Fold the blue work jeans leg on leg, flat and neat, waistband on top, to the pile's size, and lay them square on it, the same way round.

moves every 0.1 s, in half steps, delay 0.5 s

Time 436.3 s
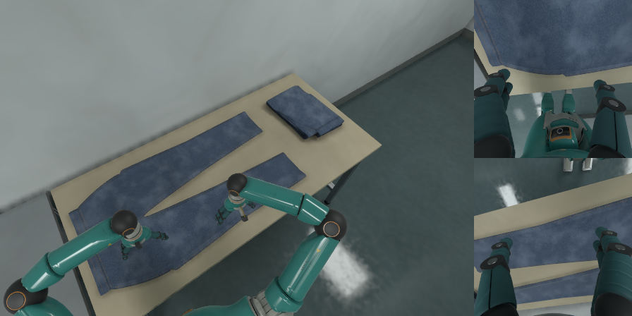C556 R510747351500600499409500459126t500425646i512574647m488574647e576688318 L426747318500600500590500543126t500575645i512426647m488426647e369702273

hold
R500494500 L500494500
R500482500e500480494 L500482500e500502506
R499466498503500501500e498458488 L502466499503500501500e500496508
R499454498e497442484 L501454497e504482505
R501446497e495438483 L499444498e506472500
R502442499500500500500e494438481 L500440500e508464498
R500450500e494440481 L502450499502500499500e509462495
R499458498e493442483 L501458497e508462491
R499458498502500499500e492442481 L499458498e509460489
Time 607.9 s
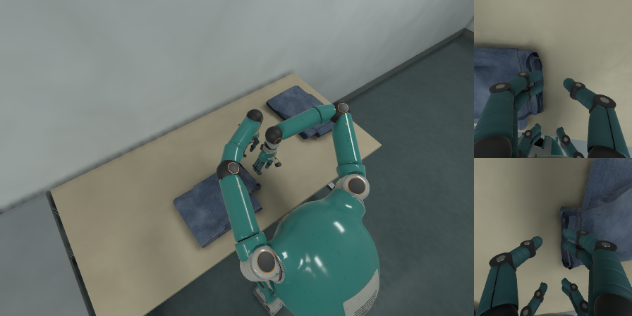C556 R542769417495600497421494440033t500475645i512524646m488525646e616705447 L523769442496600496580506560032t500525646i512476647m488476646e501710374

R501494502501500497500 L503492501501500497500
hold
hold
hold
B500499501
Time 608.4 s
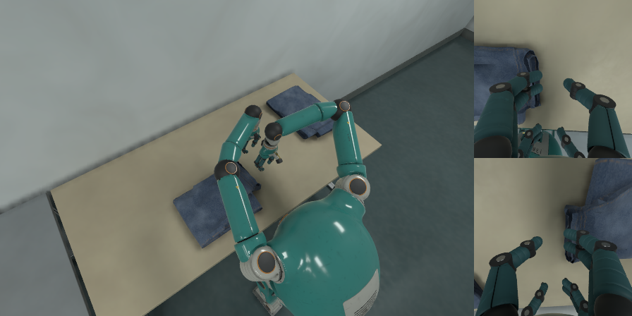C556 R543763418499600500420500440033t500475645i512524646m488525646e614701445 L524763443499600500580501560032t500525646i512476647m488476646e500708373

B499497503
B497494507
B495491511
B494487515
B493484519
B492481522
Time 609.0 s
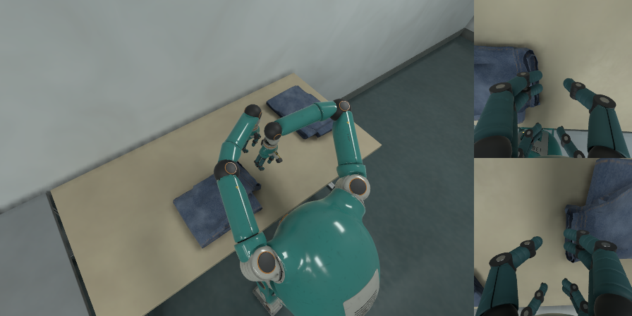C556 R543763418500600500421500439033t500475645i512524646m488525646e614701445 L524763443500600500580500561032t500525646i512476647m488476646e500708373

B491478526
B490476529
B488474532
B487471534
L500500500 B487468537
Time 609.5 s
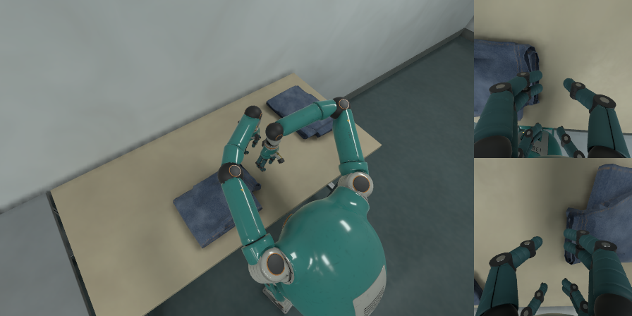C556 R545763417500600500425500434033t500475645i512524646m488525646e614701449 L525763440500600500575500566032t500525646i512476647m488476646e504708369

B486466539
R501500502 B485465541
B485464543
B485463545
B484461545
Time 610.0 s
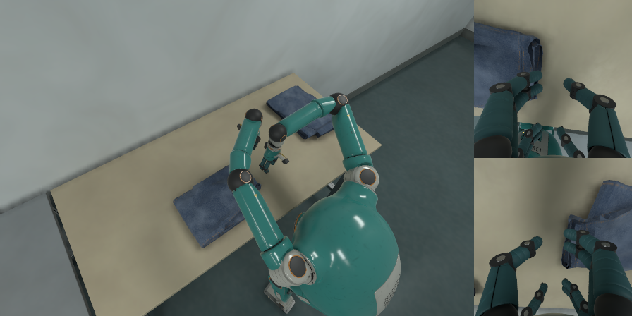C556 R549763415500600500434500425033t500475645i512524646m488525646e613701455 L526763436500600500566500575032t500525646i512476647m488476646e514708363

B483460546
B483460547
B484460547
B484460547
B484461546
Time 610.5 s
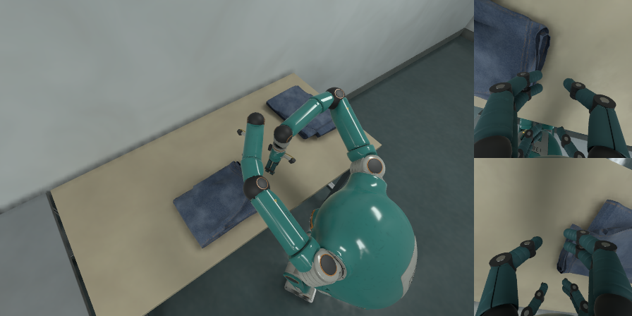C556 R555763414500600500448500415033t500475645i512524646m488525646e611701464 L528763430500600500552500585032t500525646i512476647m488476646e529708356

B484462546
B484463544
B485463543
B485465541
B486467539
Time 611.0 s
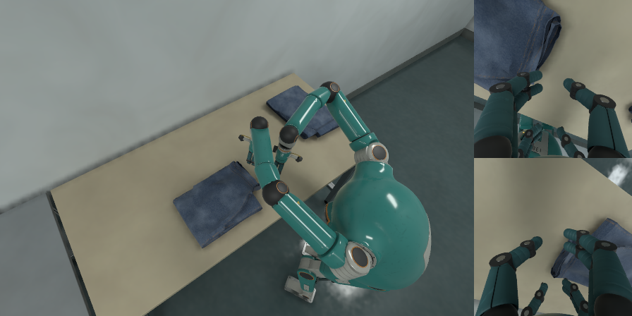C556 R560763414500600500462500407033t500475645i512524646m488525646e607701473 L531763425500600500538500593032t500525646i512476647m488476646e545708352

B487469536
B488471534
B488473532
B489476529
B491478526
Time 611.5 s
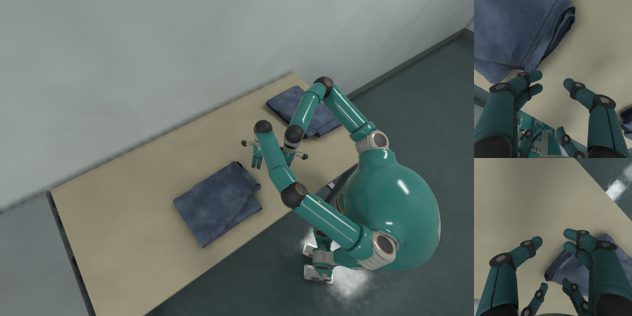C556 R565763414500600500478500403033t500475645i512524646m488525646e602701480 L535763421500600500523500597032t500525646i512476647m488476646e560708351

B492481522
B493484518
B494488515
B496491512
B497494508
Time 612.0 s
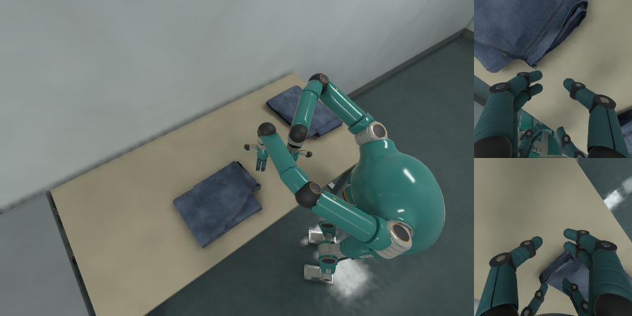C556 R569763415500600500489500401033t500475645i512524646m488525646e598701485 L538763418500600500511500599032t500525646i512476647m488476646e572708352

hold
hold
hold
hold
hold
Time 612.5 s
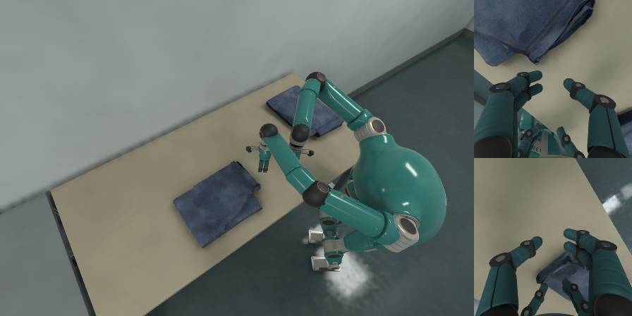C556 R571763415500600500494500400033t500475645i512524646m488525646e596701487 L539763417500600500506500600032t500525646i512476647m488476646e577708352

R502500506500502500500t500498500i500502500m500502500 L499500498500496500500t500501500i500499500m500499501
R504500511498504501500t500489500i500511500m500510500 L498498494500492500500t500510500i500491500m500490501
R506500519497506503500t500481500i500519500m500518500 L499498490501488502500t500518500i500482500m500482500
R508500525497506503500t500476500i500524500m500524500 L498498488499484503500t500524500i500476500m500475500
R508498531497508503500m500518500 L497496484499480503500
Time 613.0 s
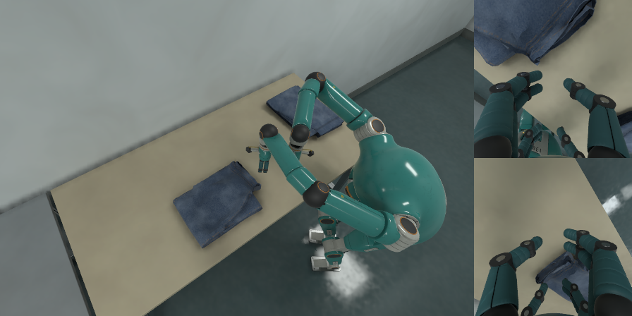C556 R571763415500600500494500400033t500475645i512524646m488525646e596701487 L539763417500600500506500600032t500525646i512476647m488476646e577708352

R509498537497512503500 L497496482501476502500t500511499
R510498539495512504500 L498496482501474502500
R509500541495512504500 L498496480499472503500
R506500540495514506500 L498498482499472503500
R506500538495514506500 L500498481499470503500i500499500
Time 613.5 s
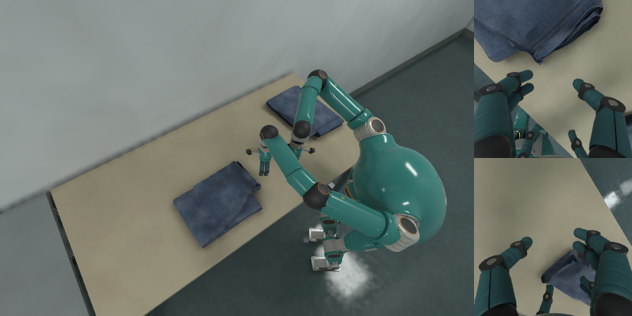C556 R572763421498600497489497401077t500452646i512547647m488546647e601701493 L539763414499600500493500600076t500547646i512454647m488454647e576706349

R503498537495514504500 L500498481499470503500
R502498535495514504500 L501498483499470503500
R500500534495512506500 L502500485499472503500
R499502532495512506500 L502500485499472503500
R497500530495514504500 L503498484499470503500
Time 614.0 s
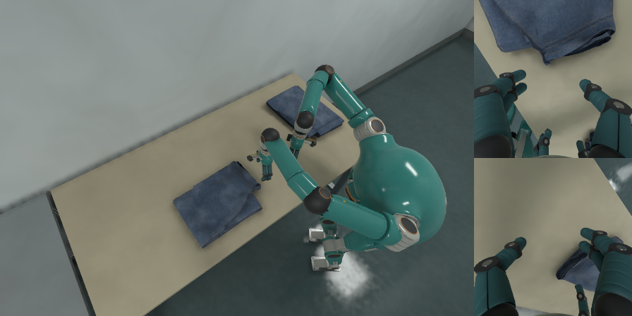C556 R574763431492599493477492403085t500448646i512550646m488550646e611703504 L538762409496600499467500594084t500551645i512450647m488450647e575704344

R494500527495514504500 L505498488499470503500
R491500524495514506500 L505500490499470503500
R488500523495514506500 L507502489499472504500
R486500523493512504500 L509502489500472508500
R484502522491510505500 L509500489499472511500
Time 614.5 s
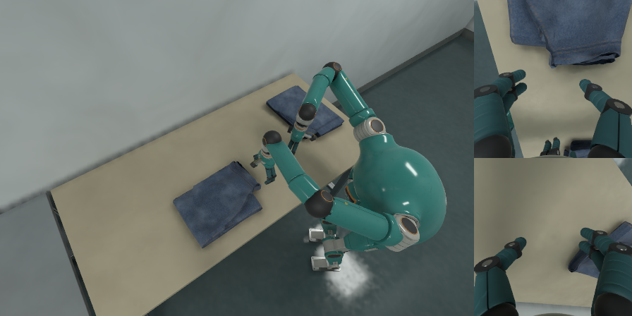C556 R574763440487599489465486407085t500448646i512550646m488550646e622705511 L539761404494600496442500581085t500551645i512450647m488449647e576701340

R481502520492510507500 L512502490500472513500
R479504521490510507500 L514504491498474515500e511474495
R479506519490512507500 L514506491498474513500
R477506520490512507500 L515506493500472513500
R476508518490510507500 L515508493500472513500
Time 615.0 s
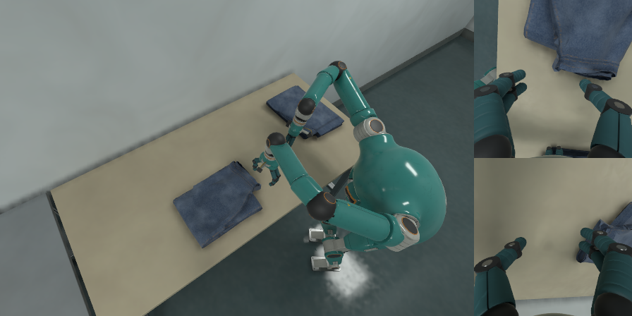C556 R571763446481597485456478413085t500448646i512550646m488550646e629706515 L541762401489599494422496563085t500551645i512450647m488449647e576698337

R476508516492510507500 L515508495498472513500
R475508514492510507500 L515508495498474513500
R474510512490510507500 L513510496498474513500
R477510507490510507500 L514512498498472513500
R479510507490512507500 L513512500498472515500
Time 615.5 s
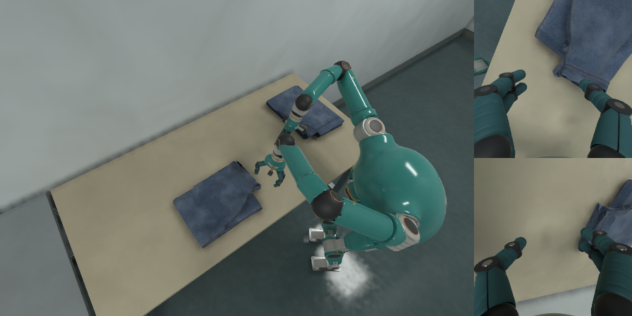C556 R564765452473594478449467421085t500448646i512550646m488550646e634708517 L544763399478597489410485540085t500551645i512450647m488449647e579693336

R482510502490512507500 L511512501500472515500
R483512499489510505500 L511512503500474513500
R486514494489508505500 L509512503500476515500
R487512491491508505500 L508514506501476516500
R486512488491506505500 L508514504503478516500
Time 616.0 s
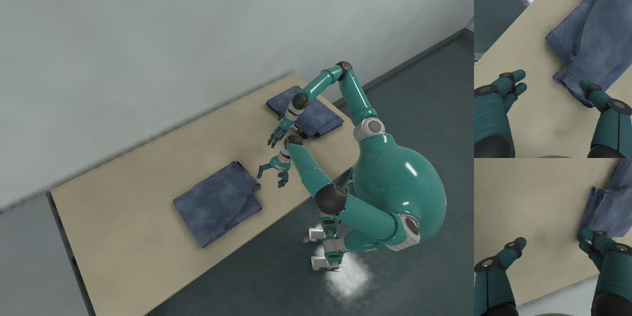C556 R558767454464590473444457430085t500448646i512550646m488550646e637710518 L548766398469593480405472516085t500551645i512450647m488449647e581689340

R483514486491506505500 L508516504503480516500e510494526
R481516487491506505500 L508518506503478518500
R483518484491506505500 L509520508505478517500
R482520483493506504500 L508522506505480517500
R479520479493506504500e477504493 L508522506503480518500
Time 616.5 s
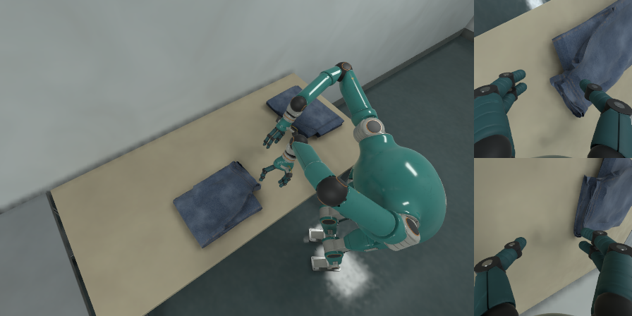C556 R553770452458585468441448439085t500448646i512550646m488550646e636711518 L550769399461588474409459494085t500551645i512450647m488449647e583689347

R478520477491506505500e479502494 L509522508503480518500
R480520477491504505500 L507522508505480517500
R482520476493504504500 L506522506505480515500
R482520476493506504500 L506522506502482514500
R485516478492504502500 L506520506502486512500
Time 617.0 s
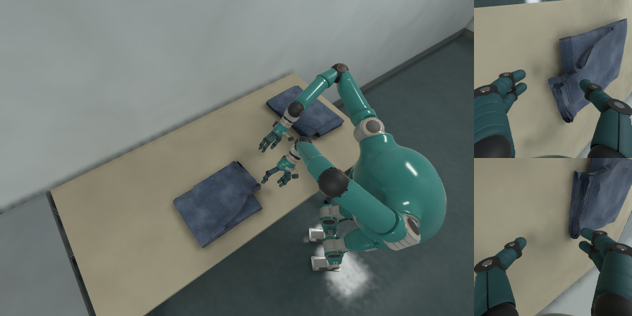C556 R548776448452581465440441446085t500448645i512550646m488550646e631712517 L552775400453582468420445475085t500551645i512450647m488449647e586689355

R488514483494504502500 L504516505503488510500
R491510486497504503500 L503512503502490508500
R495508489 L503510503502494506500
R498504494498500501500
L500502500500498500500
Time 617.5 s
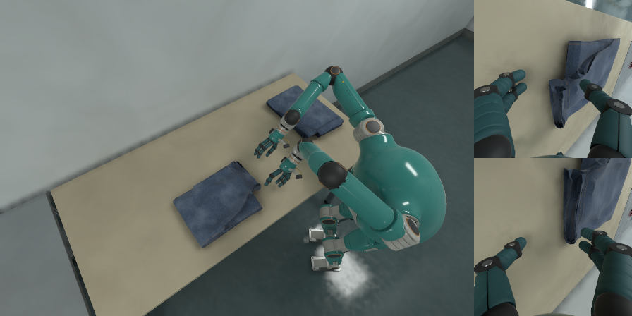C556 R542781441448576461440435454085t500448646i512550646m488550646e625715515 L553781402447576462436435459085t500551645i512450647m488449647e588693363

hold
hold
L497500497
L492500494
L484500490
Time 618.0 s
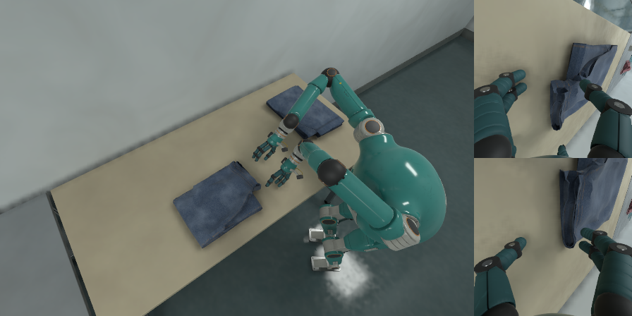C556 R541782439446574460440433456085t500448645i512550646m488550646e622716514 L554782403446574461440433456085t500551645i512450647m488449647e589695366

L481500487
L476500484
L473502481
L471502480
L470502478
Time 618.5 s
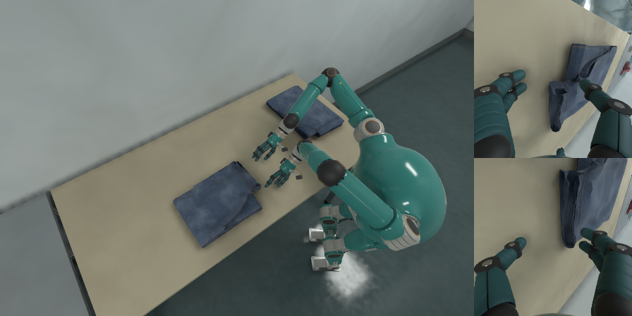C556 R541782439446574460440433456085t500448645i512550646m488550646e622716515 L551782401446575460440433456085t500551645i512450647m488449647e588695365

L470502478
L471504480e496496487
L471502480e495500489
L471502480
L473506479
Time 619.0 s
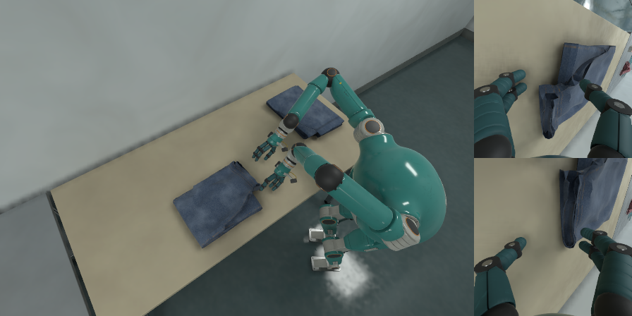C556 R541782439446574460440433456085t500448645i512550646m488550646e622716515 L544783396447575460440433456085t500551645i512450647m488449647e585695360

L473506479
L478508482
L481508487
L487506491
L491504492
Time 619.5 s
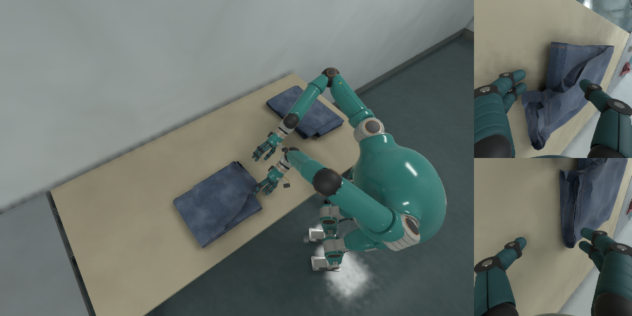C556 R541782439446574460440433456085t500448645i512550646m488550646e622716515 L537784391447575460440433456085t500551645i512450647m488449647e583696356

hold
L497502499
hold
Lm500499499
Lt500496500i500503499m500503499
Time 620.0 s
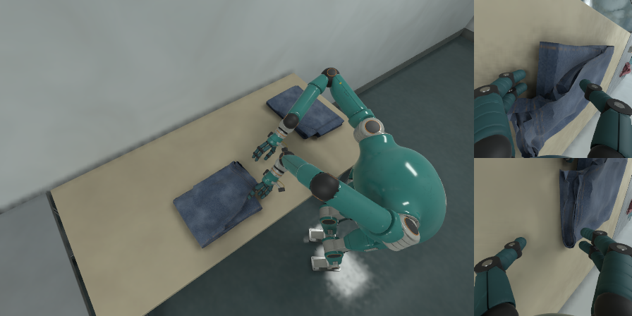C556 R541782439446574460440433456085t500448645i512550646m488550646e622716515 L532785387446575460440433456084t500551645i512450647m488450647e581697354

L499502498502500499500t500495500i500510500m500510500
L499502498505500494500i500505500m500505500
L497502499507500489500t500497500i500505500m500506500
L497504499509500487500i500504500m500504500
L496504499510500486500t500498500
L495506497512500486500t500497500
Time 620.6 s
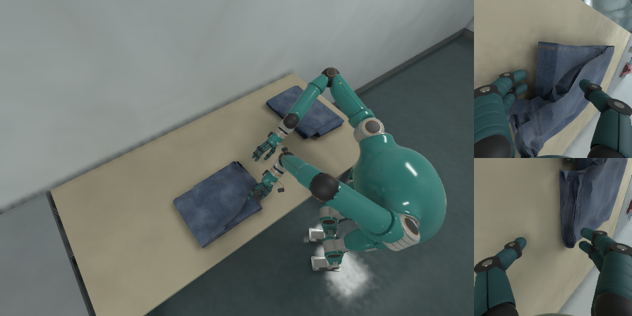C556 R541782439446574460440433456085t500448645i512550646m488550646e622716515 L532786387447575461439434455076t500548645i512455646m488455646e581697353

L497506497512500486500t500499500i500501500m500501500
L497508497512500486500t500494500i500505500m500505500
L497508497510500486500t500497500i500501500m500501500
L497508499510500486500t500494500i500504500m500504500
L497506499509500489500t500499500i500498500m500498500
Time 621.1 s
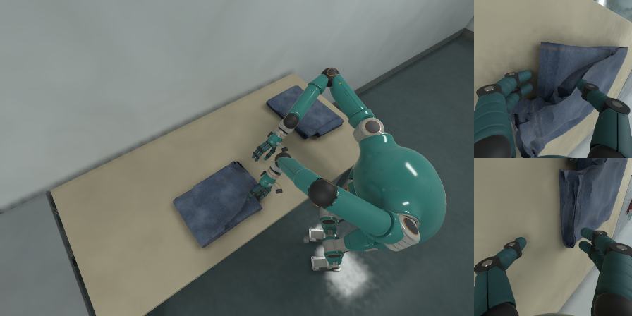C556 R541782439446574460440433456085t500448645i512550646m488550646e622716515 L531787387457585469432447450068t500545645i512460647m488460647e578698346

L497504499506500492500
L498504501
Lt500501500
hold
hold
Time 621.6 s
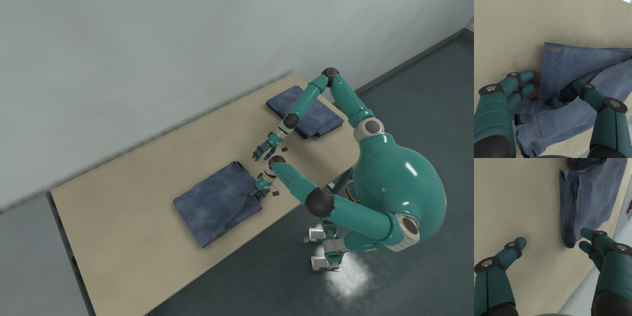C556 R541782439446574460440433456085t500448645i512550646m488550646e622716515 L531789386467592476426460446060t500540645i512462647m488462647e576701340

L499502498t500495500i500505500m500505500
L496504495
L494504494499500503500t500495500i500505500m500505500
L492504496497500503500t500495500i500505500m500505500
L495504497497500503500t500495500i500505500m500505500
L495504497497500503500t500495500i500505500m500505500
L494502495497500503500t500495500i500505500m500505500
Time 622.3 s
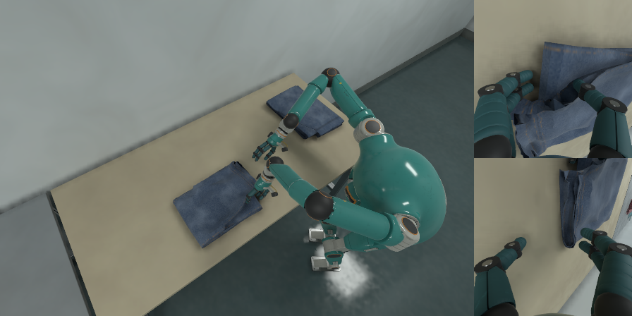C556 R541782439446574460440433456085t500448645i512550646m488550646e622716515 L530790386469592477426462445059t500539645i512462647m488462647e575702339

L494502495497500505500t500495500i500505500m500505500
L494504495497500505500t500495500i500505500m500505500
L495504497497500505500t500495500i500505500m500505500
L495502497497500505500t500495500i500505500m500504500
L495502497495500506500t500495500i500505500m500504500
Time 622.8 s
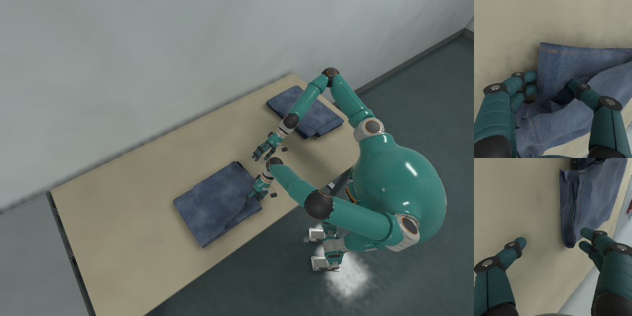C556 R541782439446574460440433456085t500448645i512550646m488550646e622716515 L529790385467591475427459446045t500532645i512470646m488470646e575702340

L494504495494500506500t500495500i500505500m500504500
L494504495494500508500t500495500i500505500m500504500
L496504495494500508500t500495500i500505500m500504500
L496504495493500511500t500495500i500505500m500504500
L494506495490500514500t500495500i500505500m500504501
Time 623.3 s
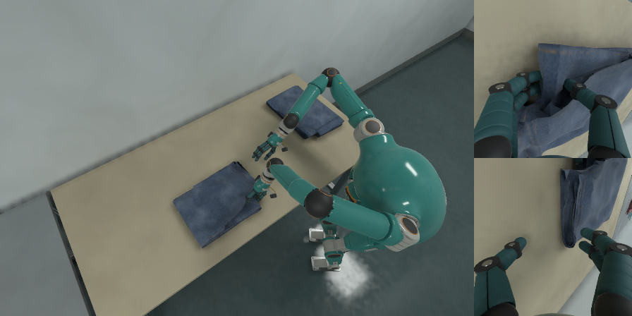C556 R541782439446574460440433456085t500448645i512550646m488550646e622716515 L528791384463589473429454447032t500525645i512477646m488475646e576702341

L495506497490500514500t500494500i500505500m500504501
L497504497492500509500t500494500i500505500m500504501
L497504497t500494499i500505500m500504500
Lt500493499i500506500m500505500
Lt500493499i500506499m500505500
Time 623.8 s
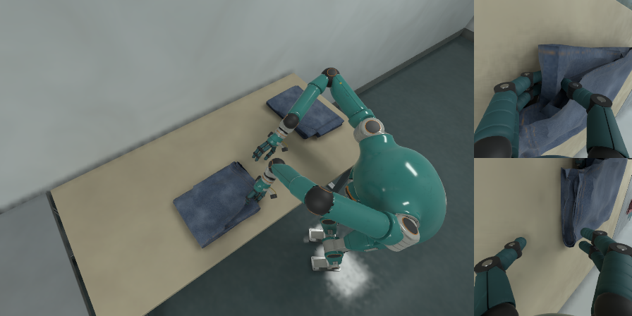C556 R541782439446574460440433456085t500448645i512550646m488550646e622716515 L526791383455583468433445450020t500519646i512482647m488481646e577702345

Lt500498499i500507499m500505500
Li500507499m500506500
Li500502499m500507499
Lm500507499
Lm500508499
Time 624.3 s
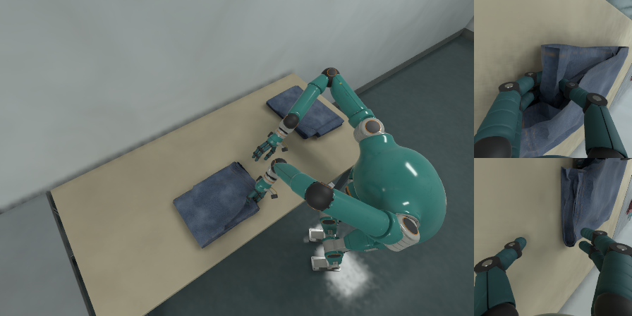C556 R541782439446574460440433456085t500448646i512550646m488550646e622716515 L526791383451579464436439453011t500514647i512487648m488486647e577702348

Li500503499m500503499
Lt500485494i500512496m500511495
Lt500474487i500521491m500519490
Lt500467481i500526487m500525486
hold
hold
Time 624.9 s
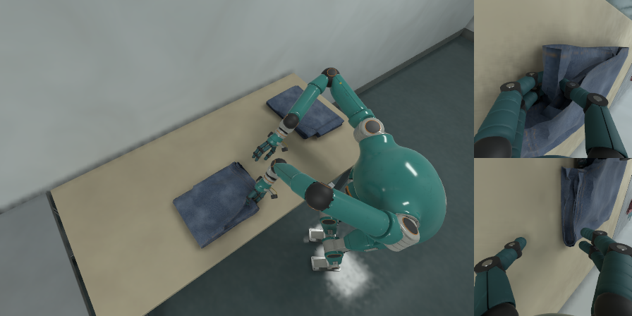C556 R541782439446574460440433456085t500448645i512550646m488550646e622716515 L526792383451579464436439453011t500517647i512488647m488490648e577702348

L500500500i500522488m500522488
L500494500498500501500t500470482
L500488500497500503500
L498484501497500505500e509484510
L498478501497500505500e510482512
L498474501495500506500e509484508
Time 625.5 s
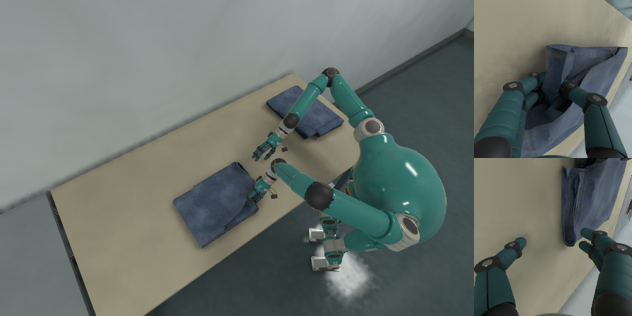C556 R541782439446574460440433456085t500448645i512550646m488550646e622716515 L526791383451579464436439453004t500513645i512492646m488492646e577702348

L497474499495500506500
L498474501495500506500
L498472501494500508500
L500472500494500508500
L500474500495500506500
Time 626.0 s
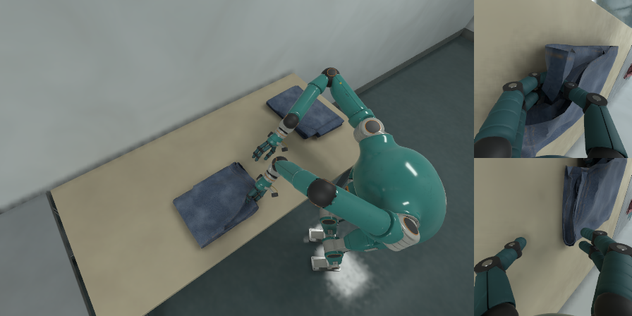C556 R541782439446574460440433456085t500448645i512550646m488550646e622716515 L525786383448576461439435455004t500513645i512492646m488492646e579698349

L498474501495500506500
L498476501495500506500
R500500500 L498478501495500506500e503494495
L500482500497500505500e495504489
L500488500e495504491
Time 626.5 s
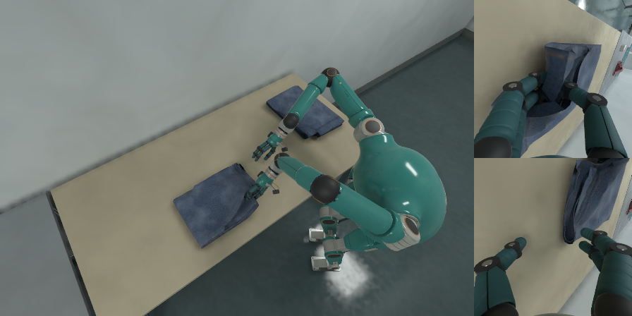C556 R541782439446574460440433456085t500448646i512550646m488550646e622716514 L525779382443571458443429458004t500513645i512492645m488492646e581695351

L500494500499500503500e499500498
hold
hold
hold
hold
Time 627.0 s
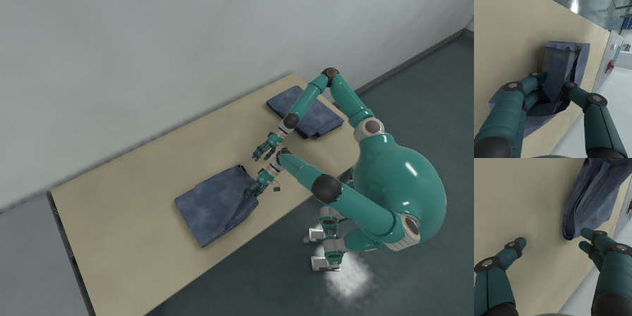C556 R541782439446574460440433456085t500448646i512550646m488550646e622716514 L524774382441567456446426460004t500513645i512492645m488492646e581694350

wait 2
L503498501503502501500
L503496501505506503500
L500494500506510506500
L500496500509512508500
L503496501511514507500
L502494499511514507500e495494464
